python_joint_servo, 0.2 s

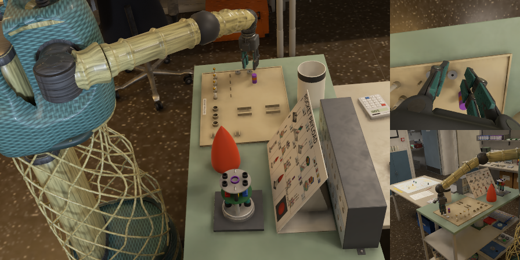R joints 87 -20 53 48 -66 -63 7, 777 346 57, 0 -1 -100, 83 -55 1, 38. Torso joints 796. Base. Camera 419 -1478 1349, 2 74 -67, 98 -14 -13
arm.servo_j([1.526, -0.343, 0.923, 0.843, -1.159, -1.093, 0.115])
arm.gripper.move(0.038)
torso.move(0.796)
base.move(0.000, 0.000, 0.000)

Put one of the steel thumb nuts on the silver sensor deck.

arm.servo_j([1.525, -0.328, 0.907, 0.883, -1.165, -1.065, 0.136])
